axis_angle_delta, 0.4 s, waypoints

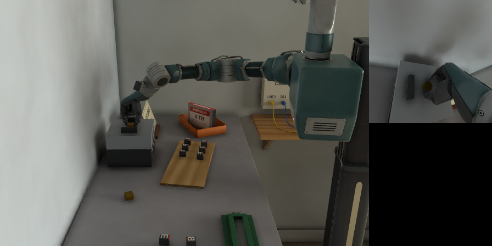R 670 -179 144, 4 8 -100, 94 -34 1, 12, tips 16 29 124, 15 66 125, 7 45 63, -10 42 56, -22 42 51. Base. Camera 273 1168 690, 13 -92 -37, -99 -14 -1

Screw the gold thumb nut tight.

position: 0.0 -0.1 0.0; rotation: -0.21 0.04 0.98 20.0; gripper: 1.4; thumb: 0.1 -0.3 0.0; index: 0.0 0.3 0.0; middle: 0.0 -0.1 0.0; ring: 0.0 -0.1 0.0; little: 0.0 0.0 0.0
base: 0.0 0.0 0.0
